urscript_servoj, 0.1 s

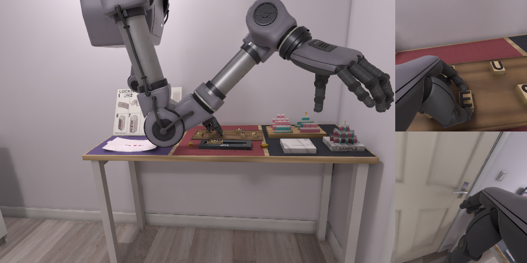R joints 5 0 128 -29 -88 43, 464 -353 354, 32 -3 -95, 60 -76 23, 96, tips 15 -12 123, 26 105 124, 5 106 125, -16 106 122, -40 102 103. L joints -27 27 81 -26 -37 135, 303 543 29, 50 -8 -87, -4 -100 7, 16, tips 14 -23 124, 22 -66 125, 5 -44 67, -11 -40 59, -27 -38 54. Torso joints 697. Base. Camera 178 -827 462, 0 96 -29, 100 -2 -6
servoj([0.0928, -0.0022, 2.2349, -0.5030, -1.5425, 0.7590]) # right
rq_move(0) # right
set_thumb([0.015, -0.012, 0.123]) # right
set_index([0.026, 0.105, 0.124]) # right
set_middle([0.005, 0.106, 0.125]) # right
set_ring([-0.016, 0.106, 0.122]) # right
set_little([-0.040, 0.102, 0.103]) # right
servoj([-0.4741, 0.4780, 1.4143, -0.4589, -0.6430, 2.3590]) # left
rq_move(211) # left
set_thumb([0.014, -0.023, 0.124]) # left
set_index([0.022, -0.066, 0.125]) # left
set_middle([0.005, -0.044, 0.067]) # left
set_ring([-0.011, -0.040, 0.059]) # left
set_little([-0.027, -0.038, 0.054]) # left
set_torso([0.697])
set_base([0.000, 0.000, 0.0000])

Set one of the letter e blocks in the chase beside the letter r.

servoj([-0.4816, 0.4857, 1.4319, -0.4481, -0.6542, 2.3547]) # left
rq_move(251) # left
set_thumb([0.017, -0.040, 0.120]) # left
set_index([0.021, -0.051, 0.121]) # left
set_middle([0.005, -0.044, 0.064]) # left
set_ring([-0.011, -0.041, 0.056]) # left
set_little([-0.027, -0.038, 0.053]) # left
set_base([0.000, 0.000, 0.0002])
